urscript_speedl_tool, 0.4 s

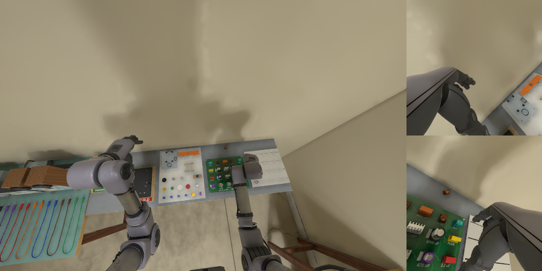R 255 816 193, 12 98 -16, 24 13 96, 69, tips 15 -12 123, 25 101 126, 5 43 74, -11 40 66, -27 38 60. L -290 556 178, -7 100 6, -5 5 -100, 96, tips 15 12 123, 26 -105 124, 5 -106 125, -16 -106 122, -40 -102 103. Base. Head -6 64. Camera 930, 0 90 43, 100 0 0

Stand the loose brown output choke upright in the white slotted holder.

speedl(in_tool([0.038, 0.038, -0.037, -0.24, -0.09, -0.45]), a=5) # right
rq_move(133) # right
set_thumb([0.000, 0.040, 0.001]) # right
set_index([-0.004, -0.034, 0.001]) # right
set_middle([0.000, 0.000, 0.000]) # right
set_ring([0.000, 0.000, 0.000]) # right
set_little([0.000, 0.000, 0.000]) # right
speedl(in_tool([0.000, 0.000, 0.000, 0.00, 0.00, 0.00]), a=5) # left
rq_move(0) # left
set_thumb([0.000, 0.000, 0.000]) # left
set_index([0.000, 0.000, 0.000]) # left
set_middle([0.000, 0.000, 0.000]) # left
set_ring([0.000, 0.000, 0.000]) # left
set_little([0.000, 0.000, 0.000]) # left
set_base([0.000, 0.000, 0.000])
set_head([0.00, 0.00])
